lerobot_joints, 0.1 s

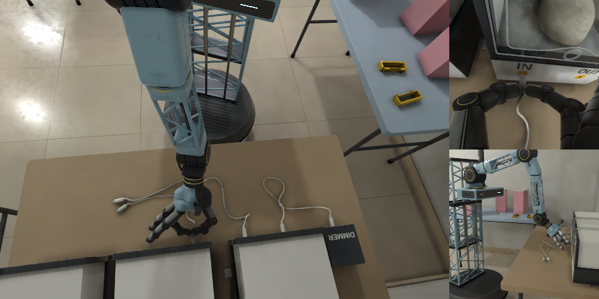R joints -2 67 8 108 1 -45 70, 824 136 46, 76 15 -63, 29 -95 13, 5, tips 0 -17 158, 30 126 156, 0 11 160, -30 124 158. Torso joints 640. Camera 859 191 883, -38 -2 -92, -22 97 7
{"j1.pos": -2.4, "j2.pos": 67.3, "j3.pos": 8.4, "j4.pos": 107.9, "j5.pos": 1.0, "j6.pos": -45.3, "j7.pos": 70.3, "grip.pos": 3, "thumb_x.pos": 0.0, "thumb_y.pos": -17.0, "thumb_z.pos": 157.9, "index_x.pos": 30.3, "index_y.pos": 125.5, "index_z.pos": 156.1, "middle_x.pos": 0.0, "middle_y.pos": 11.3, "middle_z.pos": 160.3, "ring_x.pos": -30.3, "ring_y.pos": 123.5, "ring_z.pos": 157.7, "t1.pos": 639.7}

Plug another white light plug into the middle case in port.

{"j1.pos": -2.3, "j2.pos": 67.9, "j3.pos": 8.6, "j4.pos": 107.3, "j5.pos": 0.8, "j6.pos": -46.5, "j7.pos": 70.5, "grip.pos": 0, "thumb_x.pos": 0.0, "thumb_y.pos": -5.2, "thumb_z.pos": 150.7, "index_x.pos": 30.3, "index_y.pos": 126.1, "index_z.pos": 155.6, "middle_x.pos": 0.0, "middle_y.pos": -9.0, "middle_z.pos": 147.8, "ring_x.pos": -30.3, "ring_y.pos": 124.1, "ring_z.pos": 157.5, "t1.pos": 639.8}
